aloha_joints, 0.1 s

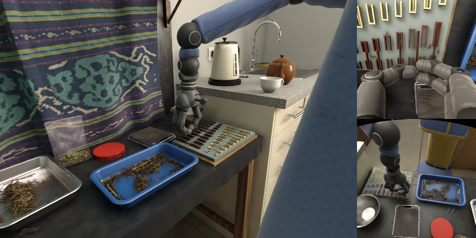R joints 108 28 -117 111 -66 5 66, 709 -86 53, 5 1 -100, -27 96 0, 0, tips 0 -11 159, 15 8 160, -15 8 160. Torso joints 567. Base. Camera 49 311 385, 83 -45 -34, -49 -87 -4
[1.879, 0.481, -2.041, 1.946, -1.158, 0.090, 1.157, 0.00, 0.000, -0.011, 0.159, 0.015, 0.008, 0.160, -0.015, 0.008, 0.160, 0.567, 0.000, 0.000, 0.000]

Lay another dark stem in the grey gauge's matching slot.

[1.873, 0.492, -2.047, 1.943, -1.151, 0.075, 1.144, 0.00, 0.000, -0.008, 0.158, 0.015, 0.006, 0.159, -0.015, 0.006, 0.159, 0.567, 0.000, 0.000, 0.000]
